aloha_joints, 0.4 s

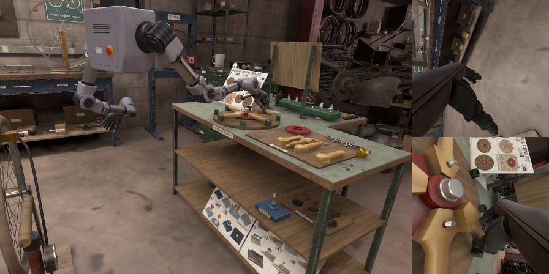R joints 39 8 61 0 -51 -39, 720 -397 871, 26 -49 -83, 90 43 2, 19, tips 15 30 124, 22 64 125, 5 64 125, -12 42 56, -28 39 52. L joints -20 12 95 -24 -95 69, 188 446 668, -52 1 -85, -22 -97 12, 96, tips 15 12 123, 26 -105 124, 5 -106 125, -16 -106 122, -40 -102 103. Torso joints 433. Base. Camera -725 -1073 1232, 74 58 -33, 63 -78 4
[-0.346, 0.210, 1.653, -0.424, -1.659, 1.209, 1.00, 0.015, 0.012, 0.123, 0.026, -0.105, 0.124, 0.005, -0.106, 0.125, -0.016, -0.106, 0.122, -0.040, -0.102, 0.103, 0.680, 0.139, 1.060, 0.003, -0.885, -0.682, 0.20, 0.015, 0.030, 0.124, 0.022, 0.064, 0.125, 0.005, 0.064, 0.125, -0.012, 0.042, 0.056, -0.028, 0.039, 0.052, 0.433, 0.000, 0.000, 0.000]

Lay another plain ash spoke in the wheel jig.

[-0.346, 0.209, 1.653, -0.424, -1.659, 1.209, 1.00, 0.015, 0.012, 0.123, 0.026, -0.105, 0.124, 0.005, -0.106, 0.125, -0.016, -0.106, 0.122, -0.040, -0.102, 0.103, 0.672, 0.133, 1.023, -0.005, -0.840, -0.677, 0.05, 0.019, 0.061, 0.111, 0.021, 0.047, 0.119, 0.005, 0.047, 0.117, -0.012, 0.042, 0.056, -0.027, 0.039, 0.051, 0.433, 0.000, 0.000, 0.000]
